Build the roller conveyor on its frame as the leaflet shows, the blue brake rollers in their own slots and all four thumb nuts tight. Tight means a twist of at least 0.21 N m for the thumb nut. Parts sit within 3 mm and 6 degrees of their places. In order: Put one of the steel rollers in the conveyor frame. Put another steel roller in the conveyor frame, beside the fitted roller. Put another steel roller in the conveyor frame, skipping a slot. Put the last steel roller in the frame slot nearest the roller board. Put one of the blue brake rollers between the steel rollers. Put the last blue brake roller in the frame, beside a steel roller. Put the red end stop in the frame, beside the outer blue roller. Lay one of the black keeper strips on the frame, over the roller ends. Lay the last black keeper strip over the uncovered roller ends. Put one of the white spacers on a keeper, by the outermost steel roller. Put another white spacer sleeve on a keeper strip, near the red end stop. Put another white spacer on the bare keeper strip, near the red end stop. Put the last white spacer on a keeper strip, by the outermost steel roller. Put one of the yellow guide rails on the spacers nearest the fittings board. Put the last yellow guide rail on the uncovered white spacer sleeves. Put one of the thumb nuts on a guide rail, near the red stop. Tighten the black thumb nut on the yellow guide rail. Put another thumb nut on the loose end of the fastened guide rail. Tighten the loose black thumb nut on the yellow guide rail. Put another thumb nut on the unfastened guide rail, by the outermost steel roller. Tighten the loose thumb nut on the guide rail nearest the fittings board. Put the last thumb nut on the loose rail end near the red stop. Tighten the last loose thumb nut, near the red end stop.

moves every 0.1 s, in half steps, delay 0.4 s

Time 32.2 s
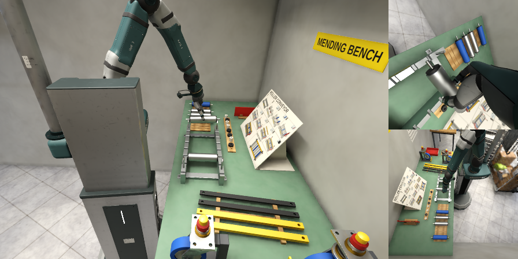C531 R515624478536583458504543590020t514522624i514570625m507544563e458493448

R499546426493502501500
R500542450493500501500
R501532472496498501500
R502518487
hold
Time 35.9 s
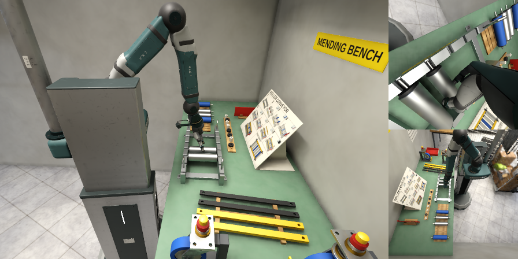C531 R515651447533579449505553585025t513519624i514573626m507544563e481507444

Rm500500506
hold
R497496503
R493486510500496500500
R488472520500494500500t501498500i500502500
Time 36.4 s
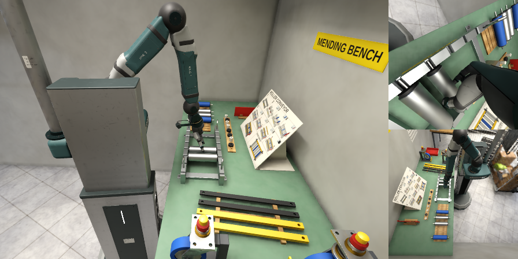C531 R515651447533579449505553585025t514519624i514574626m507544569e481507444

R484458532501494499500m500500501
R486456549506498497500
R495464573509500497500
R505476592511502497500
R512486605513502496500
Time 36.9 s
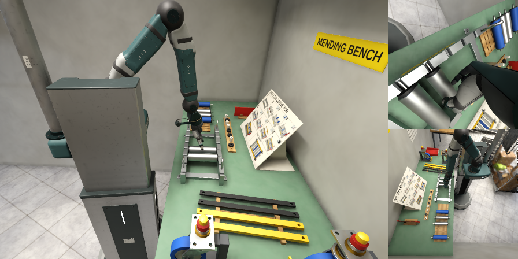C531 R513648449535579449503553585025t515519624i515574626m507544573e478505445

R511494611514500498500
R506498613514500498500
R500498616514498498500
R497498616516498496500
R493500614516498496500
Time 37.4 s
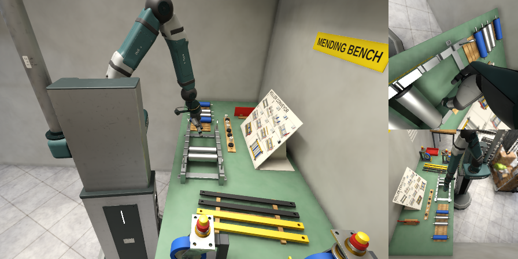C531 R513640468537582456504546589027t515518624i515576626m507544574e469500451

R490500614516496496500
R487500614516496496500
R486500613516498499500
R484500614516498499500
R484498614516496499500
